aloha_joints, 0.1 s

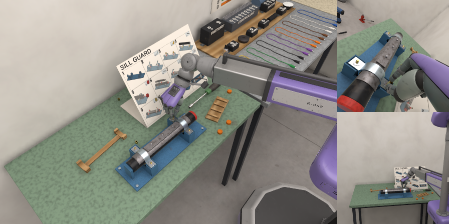R joints -13 87 167 37 -78 -79, 670 266 86, 0 2 -100, 5 100 2, 0, tips 15 41 122, 16 62 122, 7 32 71, -7 29 64, -17 31 56. Torso joints 668. Base. Camera 198 811 929, 45 -48 -75, -75 -66 -2
[-0.233, 1.520, 0.167, 0.651, -1.356, -1.372, 0.00, 0.015, 0.041, 0.122, 0.016, 0.062, 0.122, 0.007, 0.032, 0.071, -0.007, 0.029, 0.064, -0.017, 0.031, 0.056, 0.668, 0.000, 0.000, 0.000]

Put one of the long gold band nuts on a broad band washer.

[-0.234, 1.517, 0.167, 0.650, -1.352, -1.374, 0.00, 0.017, 0.049, 0.119, 0.017, 0.054, 0.120, 0.007, 0.032, 0.070, -0.008, 0.029, 0.062, -0.017, 0.031, 0.058, 0.668, 0.000, 0.000, 0.000]
